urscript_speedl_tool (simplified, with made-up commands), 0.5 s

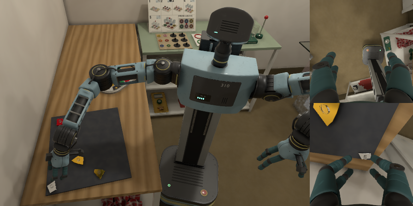R -381 912 500, -33 93 -17, 45 0 -89, 41, tips 18 -29 131, 19 28 131, -19 28 131, -19 -28 131. L 465 710 430, 0 100 0, -98 0 20, 112, tips 19 66 131, 19 -66 131, -19 -66 131, -19 66 131. Base. Camera 995, 3 70 72, 100 -4 0

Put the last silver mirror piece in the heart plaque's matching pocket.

right: speedl(in_tool([0.000, 0.000, 0.001, 0.00, 0.00, 0.00]), a=5)
right: rq_move(161)
right: set_thumb([0.000, 0.000, 0.000])
right: set_index([0.000, 0.000, 0.000])
right: set_middle([0.000, 0.000, 0.000])
right: set_ring([0.000, 0.000, 0.000])
left: speedl(in_tool([0.000, 0.001, 0.000, 0.00, 0.00, 0.00]), a=5)
left: rq_move(0)
left: set_thumb([0.000, 0.000, 0.000])
left: set_index([0.000, 0.000, 0.000])
left: set_middle([0.000, 0.000, 0.000])
left: set_ring([0.000, 0.000, 0.000])
set_base([-0.001, 0.001, 0.027])
